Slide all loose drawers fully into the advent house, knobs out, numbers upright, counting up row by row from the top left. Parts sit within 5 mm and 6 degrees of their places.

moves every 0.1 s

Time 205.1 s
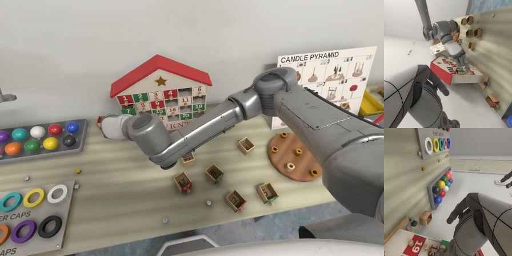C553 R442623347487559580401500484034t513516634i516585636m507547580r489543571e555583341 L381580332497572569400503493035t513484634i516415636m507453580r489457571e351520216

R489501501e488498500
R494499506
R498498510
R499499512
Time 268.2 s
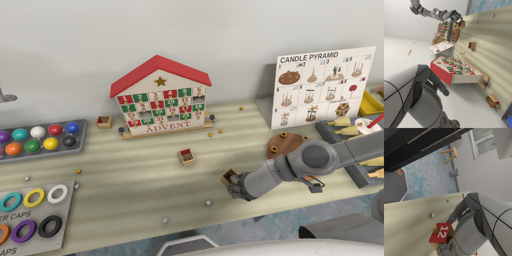C553 R533639305466584543422500438025t514521634i517577635m507548568r489546560e640548300 L381581333497572569400503493035t513484634i516415636m507453580r489457571e350520217

R478478547498506498500t501515497
R478478546498508498500t501514497
R478478547497510498500t501514497
R478478546496512497500t501515497
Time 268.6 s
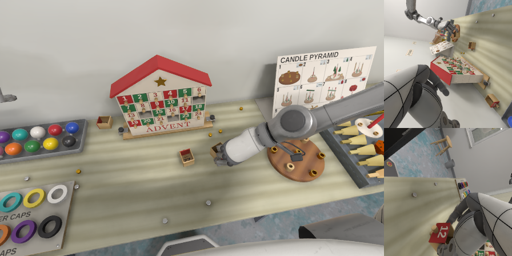C553 R525630324473587542415499448025t514521634i517577635m507548568r489546560e629537314 L381581332497572569400503493035t513484634i516415636m507453580r489457571e350520216

R479477547495513497500t501515497
R479477547496513497500t501515497
R479478546496512498500t501515497
R480479545496510498500t501515497
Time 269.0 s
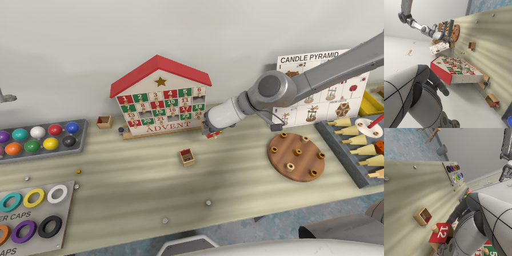C553 R516622344484591539407500463025t514521634i517577635m507548568r489546560e616524324 L381581332497572569400503493035t513484634i516415636m507453580r489457571e351520216

R483483539498507499500t501515497e483493512
R487486532500504500500t501515497e488501509
R493492524t501515498e494506506
R497496517t501515498e497506504
